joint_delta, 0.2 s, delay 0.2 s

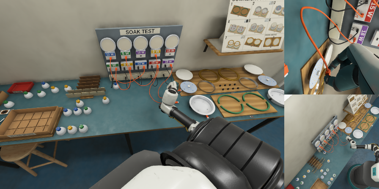R joints -13 36 94 -30 -63 18, 350 -583 102, -20 -81 -54, 97 -23 -1, 2, tips 15 34 125, 16 59 126, 7 44 65, -10 41 58, -21 40 53. Torso joints 438. Base. Head -36 50. Camera 53 -51 717, 52 -38 -77, -59 -81 0

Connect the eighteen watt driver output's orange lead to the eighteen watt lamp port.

R516597621668499339498t501511497i502490497m500500498r499501498l500500499
